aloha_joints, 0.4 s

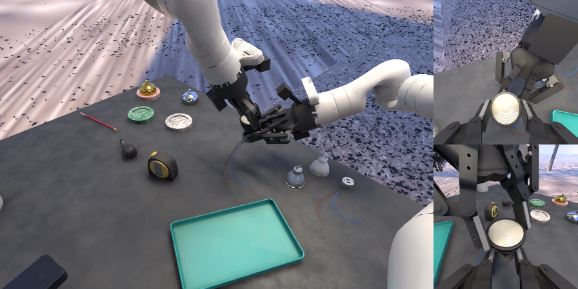R joints -25 84 -67 64 9 78 104, 544 -104 104, -44 77 -46, 87 50 0, 27. L joints 66 38 32 97 -31 23 10, 529 -85 153, 43 -24 -87, -48 -88 0, 48. Camera 33 -312 516, 65 41 -64, 55 -84 2
[1.146, 0.659, 0.558, 1.695, -0.536, 0.399, 0.177, 0.56, -0.437, 1.469, -1.167, 1.111, 0.153, 1.357, 1.814, 0.32]

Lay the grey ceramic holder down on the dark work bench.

[1.156, 0.648, 0.570, 1.696, -0.528, 0.404, 0.171, 0.45, -0.438, 1.469, -1.168, 1.113, 0.153, 1.355, 1.816, 0.22]
